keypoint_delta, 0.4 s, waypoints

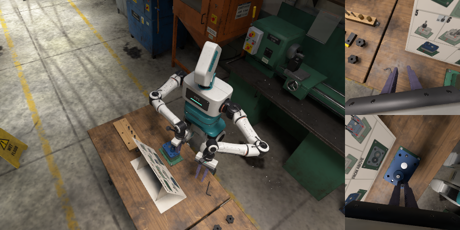R 94 1340 866, -1 100 0, 58 1 82, 13. L 224 1311 650, -17 94 -29, -86 0 52, 32. Base. Camera 2310, 3 75 66, 100 -4 0

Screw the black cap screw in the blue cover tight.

R500500500494500492506500507 L500500500 B500500500
